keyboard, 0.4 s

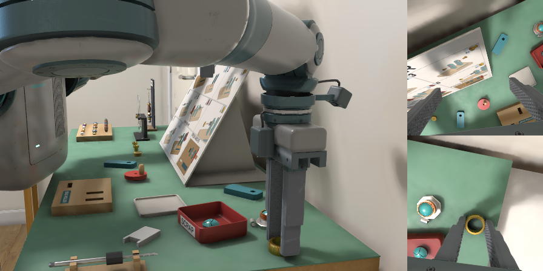R 109 257 567, 0 100 0, 26 0 -97, 37. L 9 40 912, 0 100 0, -5 0 -100, 128. Camera 275, 0 19 98, 100 0 0

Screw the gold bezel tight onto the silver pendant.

R> a1 r31 w17 q13 x37
